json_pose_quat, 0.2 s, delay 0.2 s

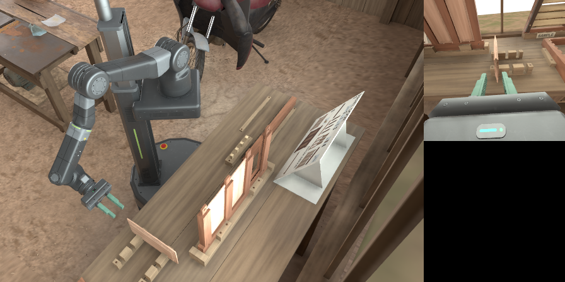R -149 -594 874, 77 -56 -30, -58 -81 1, 34. Base. Camera 193 -1267 2072, 1 63 -77, 100 -4 -1
{"arm": {"position": [-0.149, -0.594, 0.874], "rotation": [0.187, 0.768, -0.243, 0.562], "gripper": 0.034}, "base": [0.000, 0.000, 0.000]}

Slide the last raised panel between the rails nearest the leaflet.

{"arm": {"position": [-0.146, -0.602, 0.866], "rotation": [0.191, 0.758, -0.255, 0.570]}}
